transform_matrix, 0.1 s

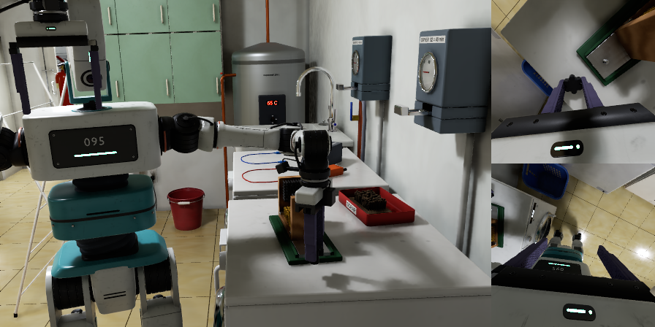R 302 -43 427, 0 0 -100, 0 -100 0, 128. L 413 474 62, 1 0 -100, -72 69 0, 41. Base. Camera 1284 65 533, -93 26 -26, 28 96 -3
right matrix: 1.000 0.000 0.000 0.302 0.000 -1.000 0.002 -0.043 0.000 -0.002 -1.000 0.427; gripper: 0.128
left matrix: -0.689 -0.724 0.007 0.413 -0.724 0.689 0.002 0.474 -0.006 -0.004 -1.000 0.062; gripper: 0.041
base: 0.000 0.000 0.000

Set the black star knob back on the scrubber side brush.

right matrix: 1.000 0.000 0.001 0.302 0.000 -1.000 0.002 -0.043 0.001 -0.002 -1.000 0.427
left matrix: -0.328 -0.945 0.002 0.392 -0.945 0.328 -0.007 0.482 0.006 -0.004 -1.000 0.076; gripper: 0.031
